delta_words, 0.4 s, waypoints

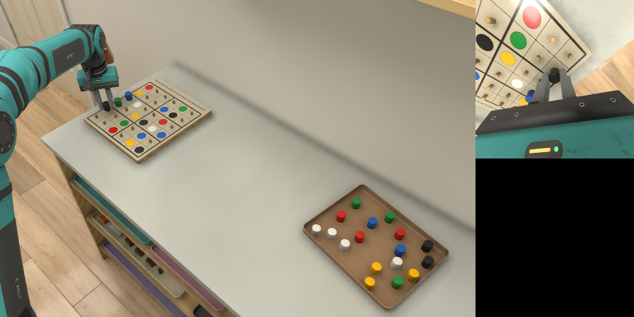R -414 834 1020, 0 100 0, -98 0 -22, 20. Camera 886, 0 73 69, 100 0 0

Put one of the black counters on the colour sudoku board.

R down 11 tipaway 0 close 9
